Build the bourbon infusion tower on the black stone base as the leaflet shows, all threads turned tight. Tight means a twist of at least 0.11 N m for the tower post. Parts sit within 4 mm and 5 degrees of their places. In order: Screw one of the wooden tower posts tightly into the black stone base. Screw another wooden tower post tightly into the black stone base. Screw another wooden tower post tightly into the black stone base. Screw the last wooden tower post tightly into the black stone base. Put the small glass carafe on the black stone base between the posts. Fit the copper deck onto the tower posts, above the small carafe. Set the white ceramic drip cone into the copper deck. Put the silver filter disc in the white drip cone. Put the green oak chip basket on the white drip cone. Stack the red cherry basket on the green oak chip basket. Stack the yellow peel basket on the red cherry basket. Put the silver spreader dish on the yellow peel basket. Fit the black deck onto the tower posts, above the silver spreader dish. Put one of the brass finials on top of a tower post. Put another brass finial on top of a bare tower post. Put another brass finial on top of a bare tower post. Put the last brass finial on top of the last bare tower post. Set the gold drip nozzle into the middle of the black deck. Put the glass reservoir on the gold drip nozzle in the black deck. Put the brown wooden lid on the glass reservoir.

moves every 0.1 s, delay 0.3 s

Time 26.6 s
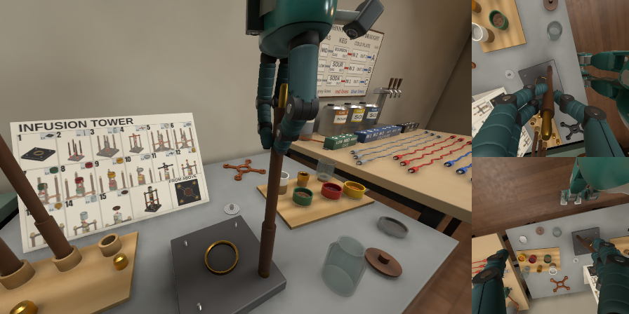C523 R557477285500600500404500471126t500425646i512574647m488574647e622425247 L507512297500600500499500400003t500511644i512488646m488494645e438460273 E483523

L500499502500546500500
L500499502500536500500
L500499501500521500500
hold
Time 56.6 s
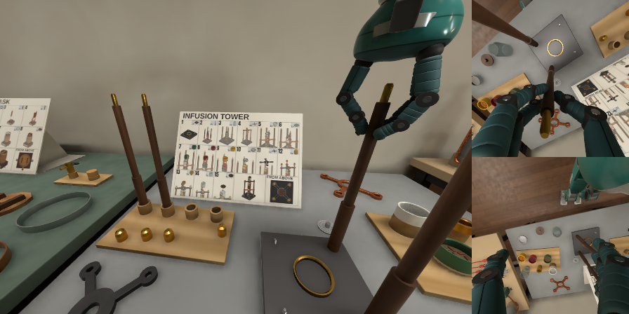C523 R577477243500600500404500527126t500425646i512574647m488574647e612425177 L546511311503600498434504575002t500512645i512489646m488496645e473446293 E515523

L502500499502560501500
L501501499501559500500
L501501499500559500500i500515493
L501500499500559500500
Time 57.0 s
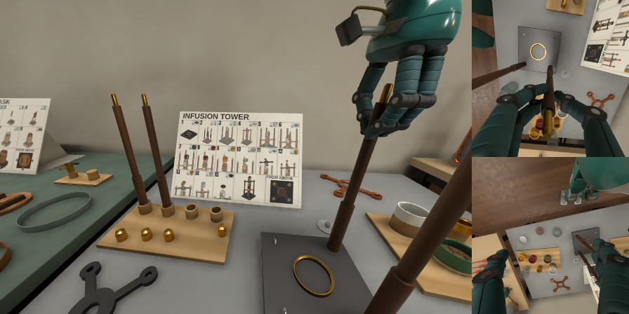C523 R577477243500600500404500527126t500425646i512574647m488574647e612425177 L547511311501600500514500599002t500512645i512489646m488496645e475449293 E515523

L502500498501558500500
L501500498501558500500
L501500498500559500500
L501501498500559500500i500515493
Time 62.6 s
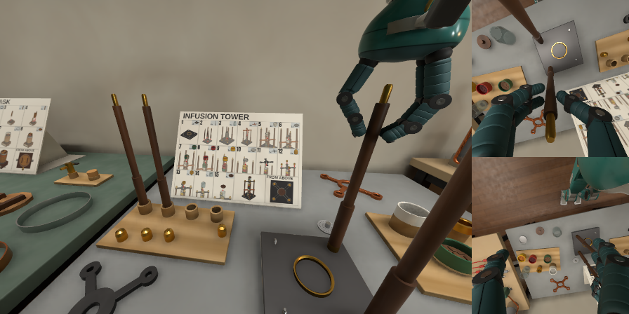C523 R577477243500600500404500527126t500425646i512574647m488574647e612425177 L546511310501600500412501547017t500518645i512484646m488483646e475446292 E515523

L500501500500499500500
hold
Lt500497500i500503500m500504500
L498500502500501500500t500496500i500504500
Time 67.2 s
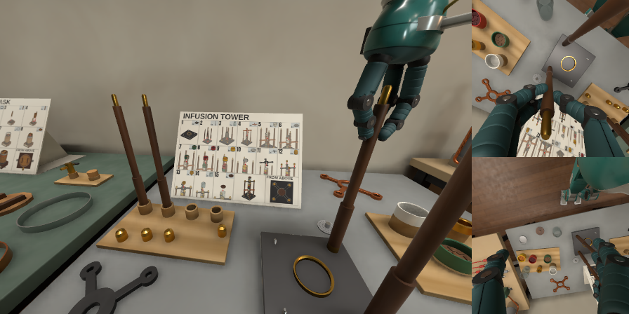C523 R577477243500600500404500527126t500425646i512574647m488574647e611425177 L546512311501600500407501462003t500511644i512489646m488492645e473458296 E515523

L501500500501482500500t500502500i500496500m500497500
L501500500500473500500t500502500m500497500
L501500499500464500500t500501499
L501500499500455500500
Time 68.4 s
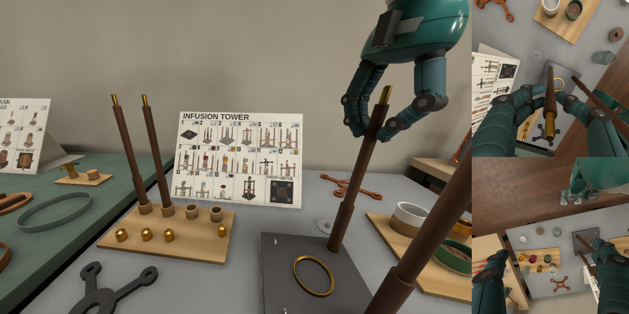C523 R577477243500600500404500527126t500425646i512574647m488574647e611425177 L547512311500600500524500403013t500516644i512484646m488488645e474456295 E515523

L501500500500444500500t500499500
L500500500500444500500t500499500
L500500501501444500500
L500500501501443500500
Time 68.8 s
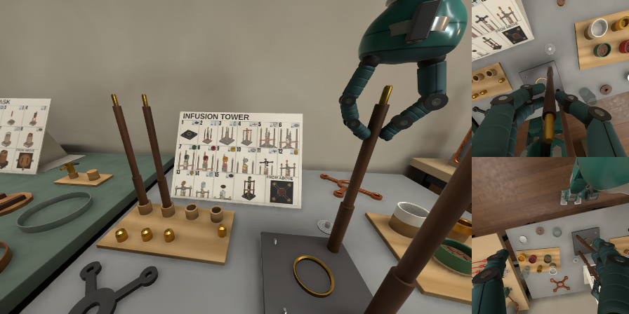C523 R577477243500600500404500527126t500425646i512574647m488574647e611425177 L547512311500600500593500463013t500515644i512484646m488487645e475455294 E515523

L500500501500443499500
L499499501500443499500m500502499
L499499501500443500500e500492499
L500500501500444500500
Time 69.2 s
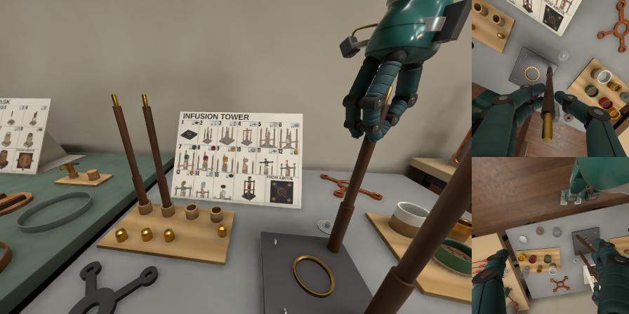C523 R577477243500600500404500527126t500425646i512574647m488574647e611425177 L547512311500600500590500544012t500515644i512484646m488486646e475454294 E515523

L499500501500444500500m500502499
L499499501500443500500
L499500500500443500500
L499501500500444500500m500502500
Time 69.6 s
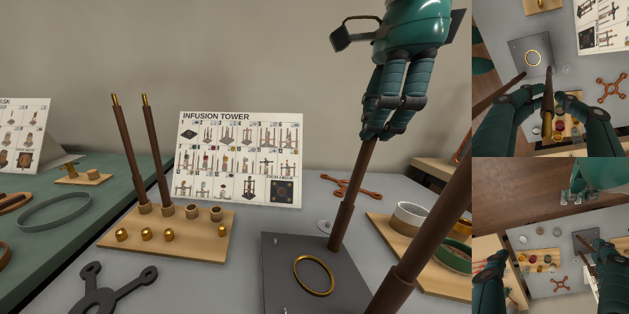C523 R577477243500600500404500527126t500425646i512574647m488574647e612425177 L547511312501600500527500596012t500515644i512484646m488487645e475451293 E515523

L499500499500444500500
L499500500500444500500m500501500
L499500499500445499500m500499500
L499500499500453499500m500499500
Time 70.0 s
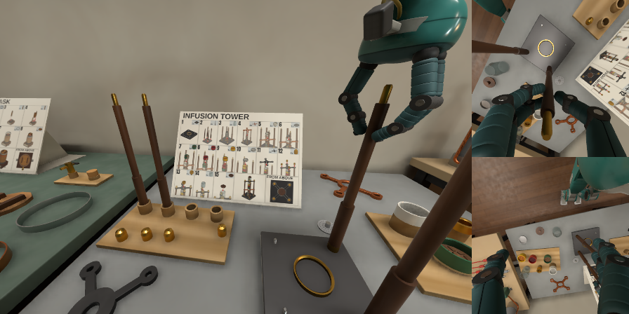C523 R577477243500600500404500527126t500425646i512574647m488574647e612425177 L546511312500600500446500584011t500515644i512484646m488488645e475449293 E515523

L500499499500464500500t500501501m500497501
L500500500500479500500t500502501i500499500m500496501
Lt500502501
L500500500t500502500m500497501
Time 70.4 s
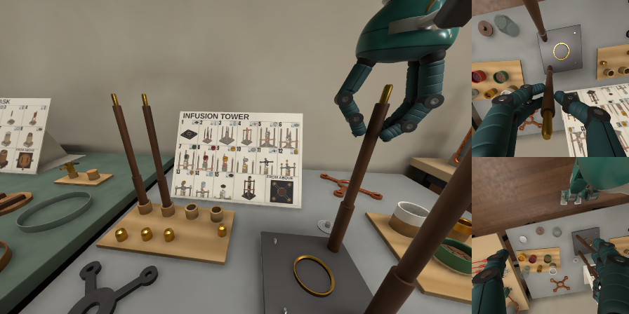C523 R577477243500600500404500527126t500425646i512574647m488574647e612425177 L546511311501600500403501526011t500515644i512484646m488488645e474446292 E515523

Lt500502500
Lt500496500i500503500m500503500
L500500500500501500500t500496500i500504500m500504500
L499500500500502500500t500496500i500504500m500504500
L499500500500505500500t500496500i500504500m500504500
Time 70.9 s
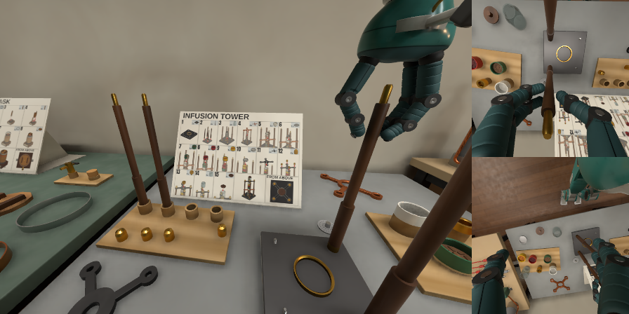C523 R577477243500600500404500527126t500425646i512574647m488574647e612425177 L546511311501600500401501514017t500517645i512483646m488484646e475445292 E515523

L499500500500508500500t500497499i500502499m500502499
L500500501500514501500t500491496i500507497m500506497
L500501501500520501500t500491495i500508496
L500500501500530500500t500490495i500510496m500506497
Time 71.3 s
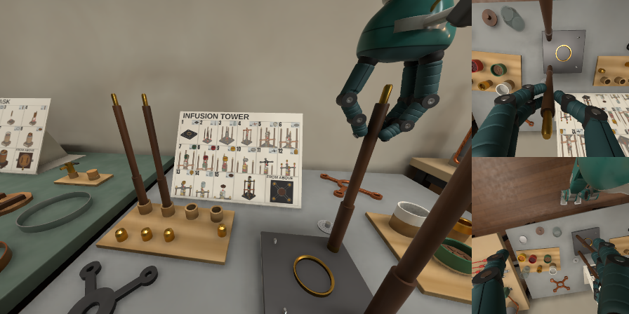C523 R577477243500600500404500527126t500425646i512574647m488574647e612425177 L546511311501600500402501519008t500513645i512486647m488489646e474445292 E515523

L501500502500539500500t500488494i500512495m500507497
L501499501500547500500t500487494i500513495m500508497
L501499501500552500500t500487494i500514495m500509497
L501499501500555500500
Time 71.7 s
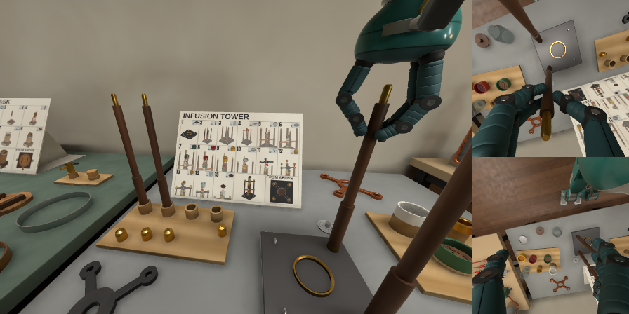C523 R577477243500600500404500527126t500425646i512574647m488574647e612425177 L546511312500600500415500553005t500511644i512487646m488491645e474447292 E515523

L501499501500555500500t500487494
L501500501500555500500t500484492i500516493m500511495
L501500501500555501500t500485493i500515494m500510496
L501500500500555501500
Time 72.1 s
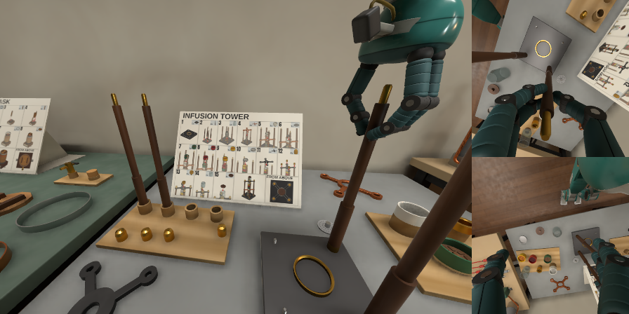C523 R577477243500600500404500527126t500425646i512574647m488574647e612425177 L546511312501600500467500594004t500510644i512488646m488491645e474449293 E515523

L501500500500555500500t500483491i500517492m500512495
L501500500500556500500t500482490i500518492m500513494
L500500500500556500500i500517492m500512495
L500500500500555500500t500482491i500518492
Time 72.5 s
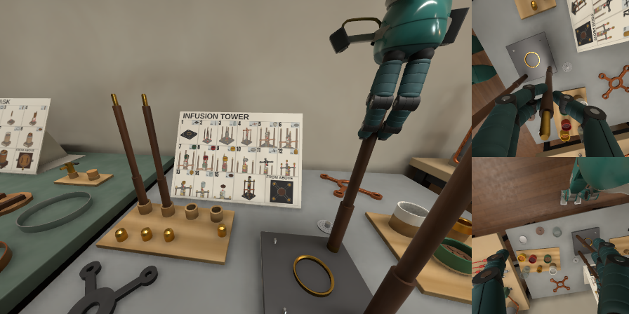C523 R577477243500600500404500527126t500425646i512574647m488574647e612425177 L547511312500600500555500583003t500510644i512488646m488491645e475452293 E515523

L499500500500555500500t500483491
L499499501500555500500
L499499501500556499500
L499500501500555499500
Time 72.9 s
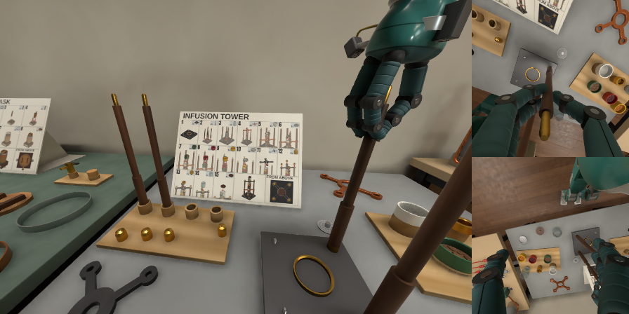C523 R577477243500600500404500527126t500425646i512574647m488574647e612425177 L548512311500600500599500516003t500510644i512488646m488491645e476454293 E515523

L499500501500555500500i500516493
L499500501500555500500
L499500501500555500500
L499499502500555499500
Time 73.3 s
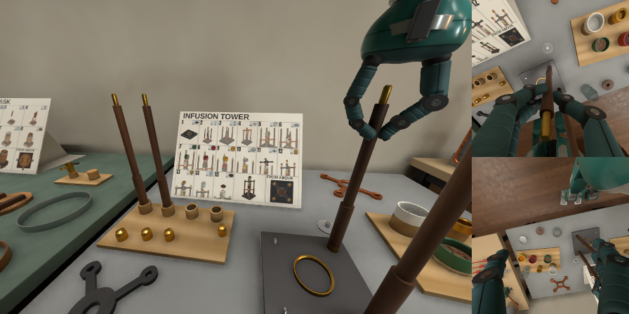C523 R577477243500600500404500527126t500425646i512574647m488574647e612425177 L547512310500600500579499438003t500510644i512488646m488492645e475455294 E515523

L499499502500556499500t500483492m500510496
L499500502500556500500
L499500502500555500500
L500500502500555500500i500515493m500509496
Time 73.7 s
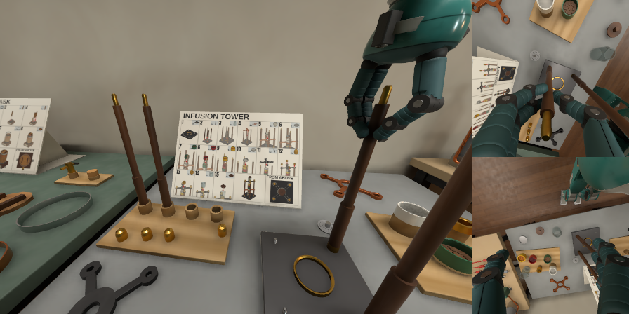C523 R577477243500600500404500527126t500425646i512574647m488574647e612425177 L546512310500600500508500400003t500510644i512489646m488492645e474456295 E515523

L500500502500554500500t500484492i500514494
L500500502500547500500m500508497
L500500502500536499500
L500500501500520499500
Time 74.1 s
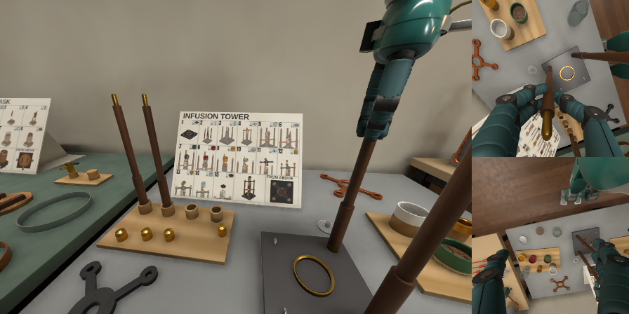C523 R577477243500600500404500527126t500425646i512574647m488574647e612425177 L546512310500600500432500426003t500511645i512489646m488492645e474457295 E515523

L500500501500507500500t500485493
Li500514494m500508497
Lt500487494i500512495m500506498
Lt500489495i500510496m500505498
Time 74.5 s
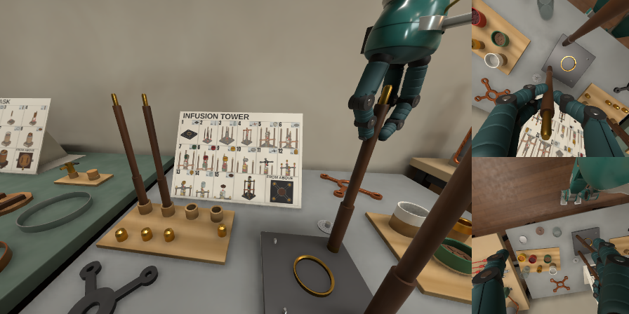C523 R577477243500600500404500527126t500425646i512574647m488574647e612425177 L546512311501600500408501462003t500511644i512489646m488492645e473458296 E515523

L501500501500498500500t500496499i500503499m500502499
L502500501500496500500t500501500i500499500m500499500
L502500501500490500500t500502500i500498500m500498500
L502500501500483500500t500503500i500496500m500496500
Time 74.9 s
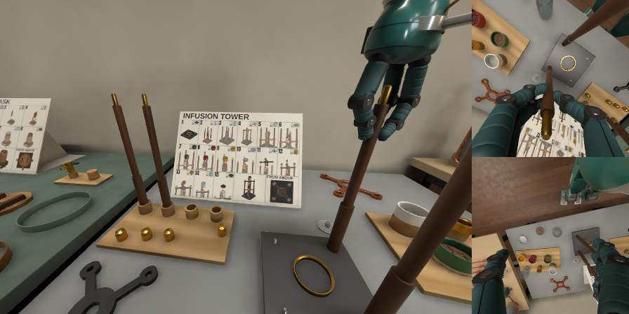C523 R577477243500600500404500527126t500425646i512574647m488574647e612425177 L546512311500600500407500462004t500511645i512488646m488492645e473458296 E515523

L501500500500474500500t500502499m500496500
L501500499501466500500
L501500499501456500500
L501500499500449499500
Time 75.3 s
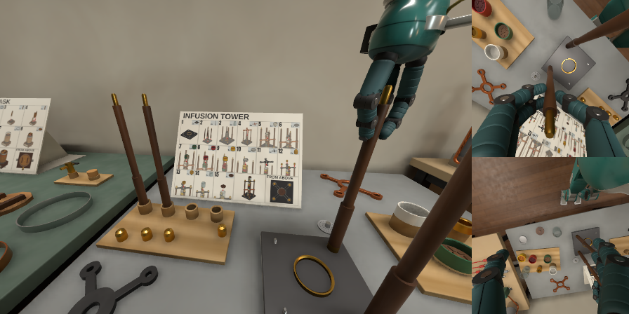C523 R577477243500600500404500527126t500425646i512574647m488574647e612425177 L546511311500600500417500445011t500515645i512486646m488489645e474458295 E515523

L501500499500446499500
L501500500500445500500
L501500500500445500500
L501501500500446500500
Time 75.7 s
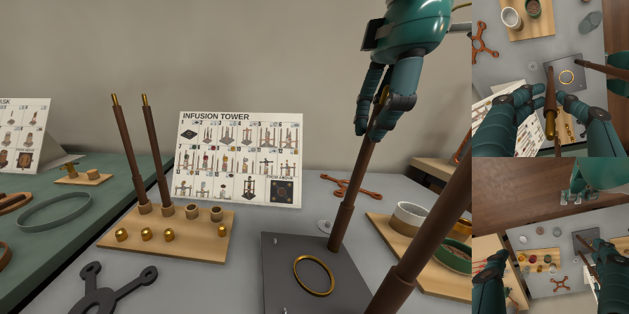C523 R577477243500600500404500527126t500425646i512574647m488574647e612425177 L547511311501600500469501405013t500516645i512484646m488487646e474457295 E515523

L501500501500446500500
L501500501500445499500
L501500501500445499500
L500500500500446500500
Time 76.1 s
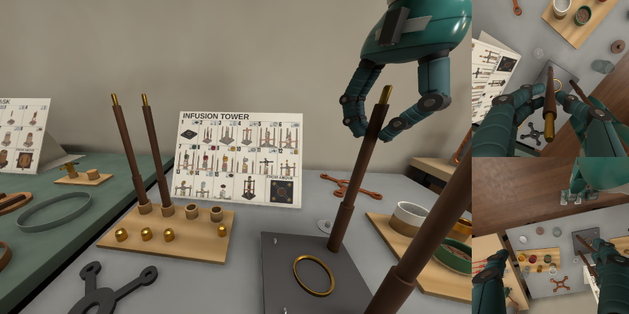C523 R577477243500600500404500527126t500425646i512574647m488574647e612425177 L547512311500600500539500408013t500516645i512484646m488487646e474456295 E515523

L500500500500446500500
L500500500500445500500
L500500501500445500500
L500500502500445500500m500501499e501493498
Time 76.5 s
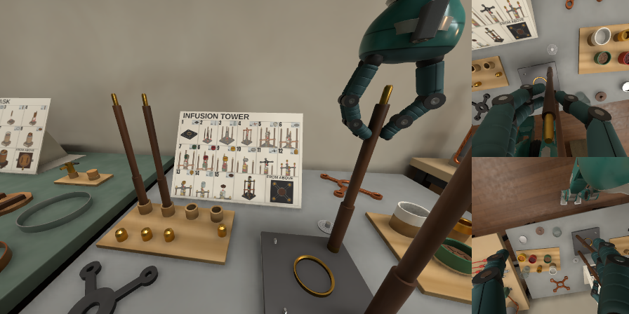C523 R577477243500600500404500527126t500425646i512574647m488574647e612425177 L547511311501600500597500475013t500516644i512484646m488486646e475455294 E515523

L500500501500446500500m500502499
L500499501500447500500
L500500501500454500500
L499500501500464500500
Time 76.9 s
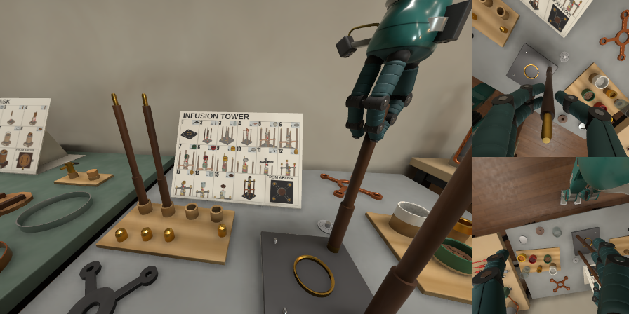C523 R577477243500600500404500527126t500425646i512574647m488574647e612425177 L547511312500600500584500554014t500516644i512484646m488486646e475453294 E515523

L499500500500480500500
Lm500502500
hold
Lm500502500
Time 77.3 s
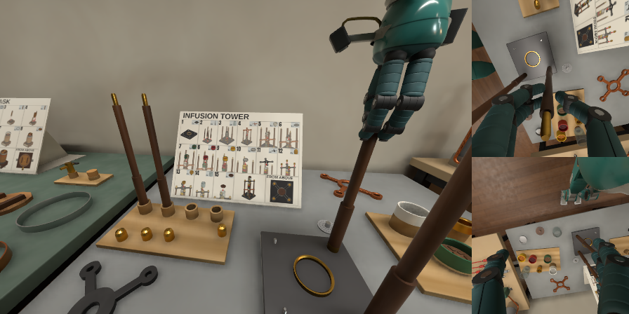C523 R577477243500600500404500527126t500425646i512574647m488574647e612425177 L547511312500600500538500592013t500516644i512484646m488486645e475451293 E515523

L500500501t500498501i500504500m500498501
L501500501
L502500501500501500500t500497501i500504500m500498501
L502500500500503499500t500496500i500499500
L502500500500505499500t500495500
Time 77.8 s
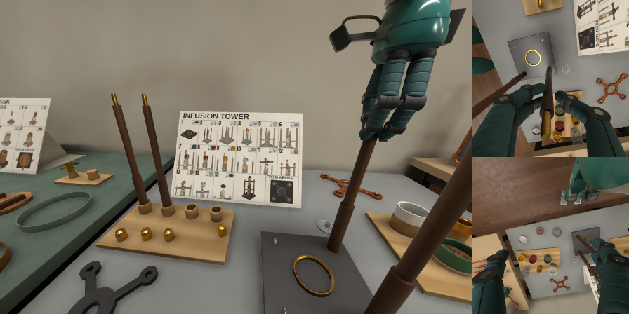C523 R577477243500600500404500527126t500425646i512574647m488574647e612425177 L547511312500600500537500593012t500515645i512486646m488486646e475451293 E515523

L501500500500508500500t500495500
L501500500500513500500t500495500i500501500
L502500499500522500500t500496498i500505498m500504498
L502501499500532500500t500489494i500512496m500511496
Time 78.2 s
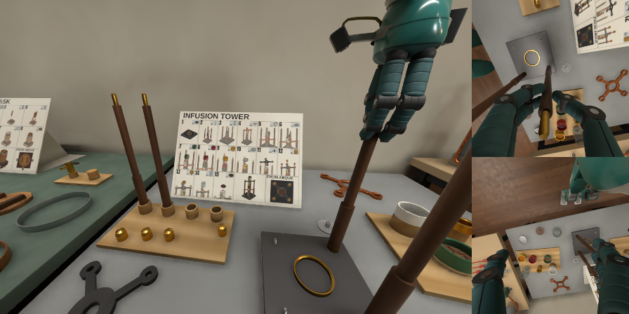C523 R577477243500600500404500527126t500425646i512574647m488574647e612425177 L547511312501600500542500591009t500510645i512484647m488485647e475451293 E515523

L501501498500541500500t500484491i500517493m500515494
L501500498500547500500m500512496
L501500498501551500500
L501500498501551500500
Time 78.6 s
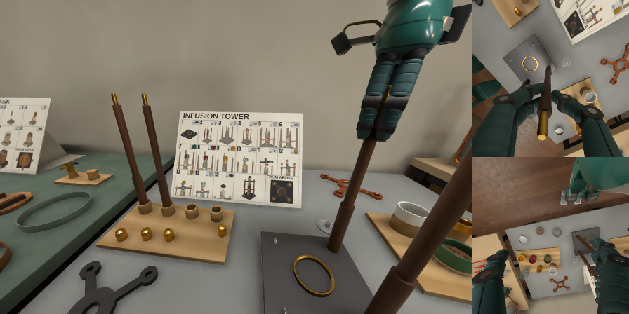C523 R577477243500600500404500527126t500425646i512574647m488574647e612425177 L548511312501600500567499574006t500508645i512484647m488486646e476452293 E515523

L500500498500551500500t500484491i500517493m500511495
L500500498500552500500t500485492i500516494m500510496
L500500499500552500500
L500499499500550500500t500484491i500517493m500511496
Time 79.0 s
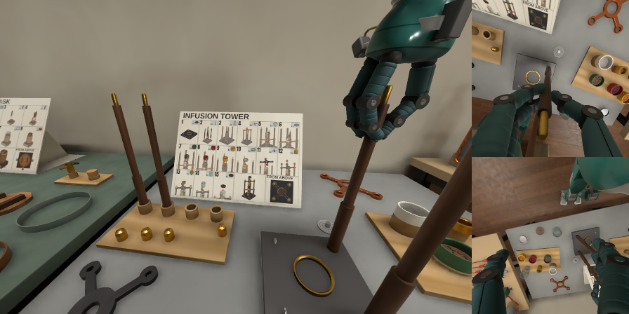C523 R577477243500600500404500527126t500425646i512574647m488574647e612425177 L548512311501600501600499501003t500508645i512485646m488488646e476454294 E515523

L500499500500543500500t500481490i500518493m500513495
L500500500500534500500t500479488i500520491m500515494
L500500501500528499500t500478487m500517492
L500499501500524499500
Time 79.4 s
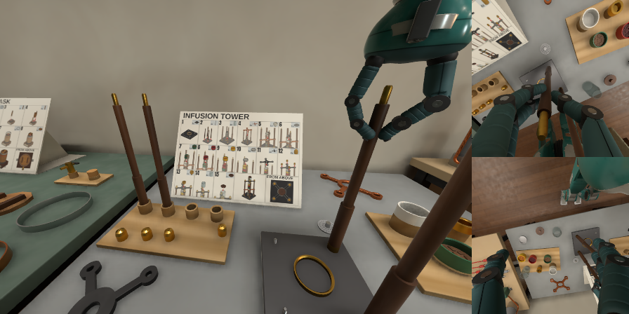C523 R577477243500600500404500527126t500425646i512574647m488574647e612426177 L548512310501600500579500439003t500507644i512486646m488488646e475455294 E515523

L501499501500522500500
L501499501501521500500
L501499501501516499500
L502499501500510499500
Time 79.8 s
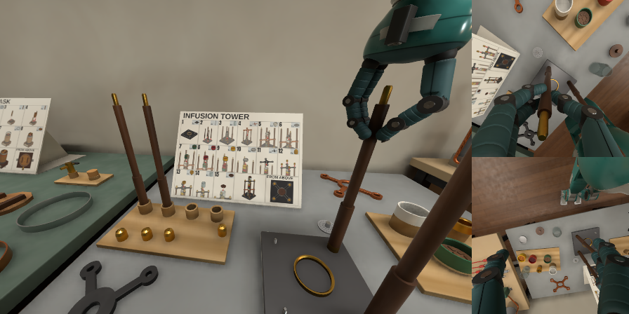C523 R577477243500600500404500527126t500425646i512574647m488574647e612426177 L547512309501600500541499409002t500507644i512486646m488489645e474456295 E515523

L500500500500500500500
hold
hold
hold
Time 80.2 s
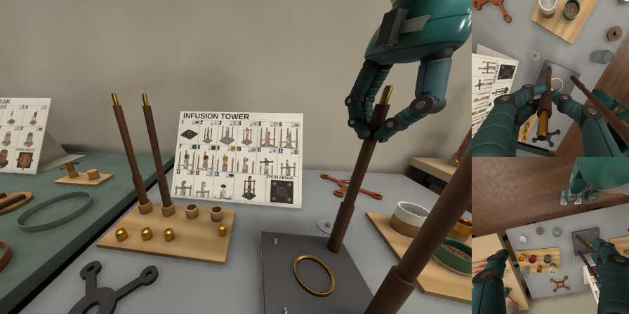C523 R577477243500600500404500527126t500425646i512574647m488574647e612426177 L547512309501600500522500403002t500507644i512486646m488490645e474456295 E515523

hold
Lt500479488i500519492m500514494
Lt500490495i500509497m500507497
L501499501t500501500i500500501m500499500
Lt500502500i500499500m500498500
Lt500502500i500497500m500497500
Lt500503500i500496500m500496500
Lt500511500i500491499m500491500
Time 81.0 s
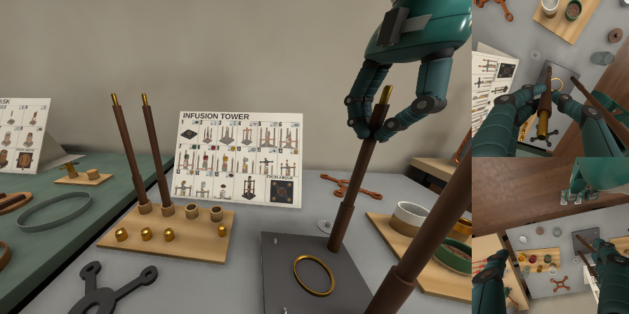C523 R577477243500600500404500527126t500425646i512574647m488574647e612425177 L547512309501600501525500403004t500509645i512486647m488489645e474456295 E515523

Lt500513500i500491499m500488500
L500494499t500509500i500496500m500488501
L499485499i500500501m500497501
L499472499
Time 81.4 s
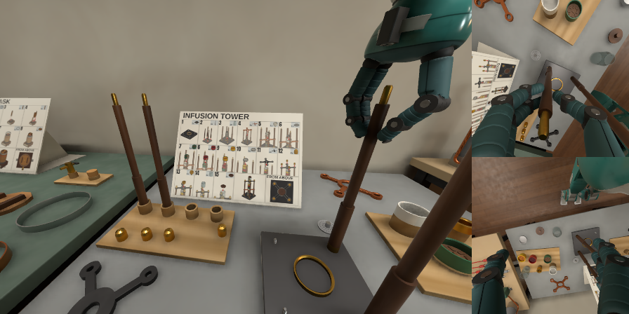C523 R577477243500600500404500527126t500425646i512574647m488574647e612425177 L547511309501600501525500403014t500514645i512481647m488484646e474456295 E515523

L499461500i500502500m500503500
L496458501500497501500
L490463504500493501500
L477470508500486500500
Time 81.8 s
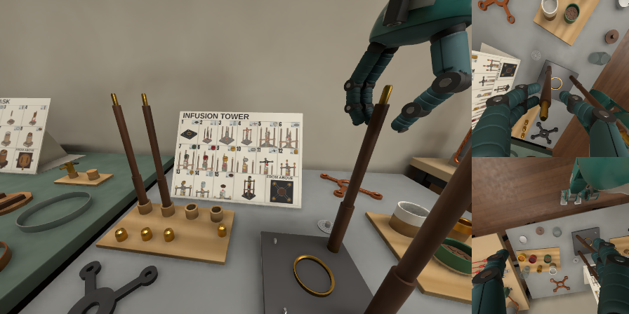C523 R577477243500600500404500527126t500425646i512574647m488574647e612425177 L547505309501600501525500403029t500523645i512477647m488476647e474452294 E515523

L462476513500478500500
L453481516500472500500
L452485516500469500500
L455487515500468500500
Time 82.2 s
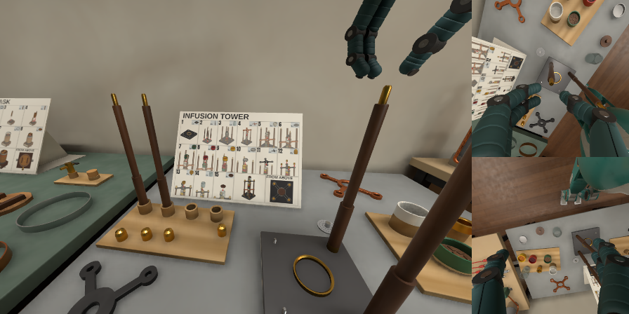C523 R577477243500600500404500527126t500425646i512574647m488574647e612425177 L542489311500600501536501407028t500523645i512478647m488477646e470444294 E515523

L458490513499468500500
L459492513499467501500
L460494513500467501500
L461495513500468500500
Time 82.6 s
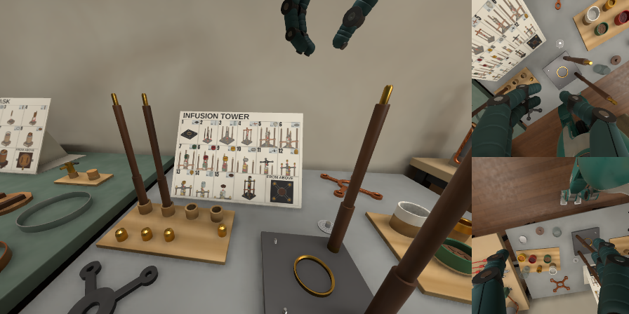C523 R577477243500600500404500527126t500425646i512574647m488574647e612426177 L522482317501600501573500431028t500523645i512478647m488477646e451439299 E515523

L461497512500468500500
L461499512500467500500e467495497
L462501512500467500500e468495495
L462502512500468500500e469497495
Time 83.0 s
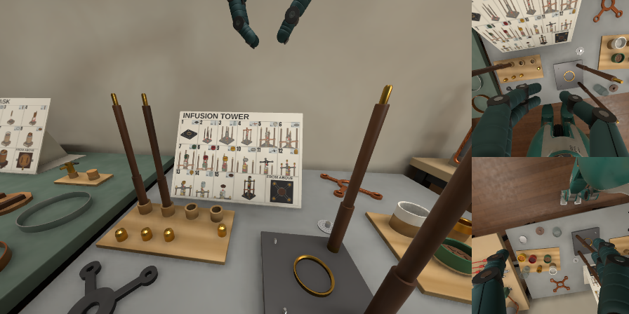C523 R577477243500600500404500527126t500425646i512574647m488574647e612426177 L504479322500600501596500474028t500523645i512478647m488477646e435437301 E515523

L461504512500468500500
L459505513500468500500
L458504513500468500500
L456507513500468501500
